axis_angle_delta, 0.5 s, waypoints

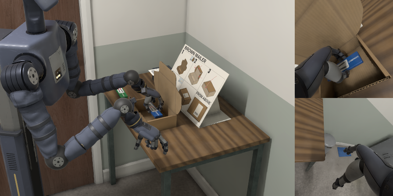R 507 -78 129, 0 0 -100, 100 0 0, 96, tips 15 -12 123, 24 105 124, 6 106 125, -10 40 66, -21 39 59. L 454 322 67, -1 -1 -100, -83 -56 1, 36, tips 15 -29 123, 24 -81 126, 6 -80 126, -10 -43 56, -22 -42 51. Base. Camera 724 -1424 1140, -15 86 -49, 99 17 0

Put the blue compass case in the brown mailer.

right position: -0.1 0.0 0.0; thumb: 0.0 0.0 0.0; index: -0.1 0.0 0.0; middle: 0.0 0.0 0.0; ring: 0.0 0.0 0.0; little: 0.1 0.0 0.0
left position: -0.1 -0.1 -4.6; rotation: 0.09 -0.99 -0.14 0.2; gripper: 2.1; thumb: -0.1 -2.7 -1.0; index: 0.0 0.5 0.0; middle: 0.0 2.5 -0.9; ring: 0.0 0.0 0.0; little: 0.0 0.0 0.0
base: 0.0 0.0 0.0
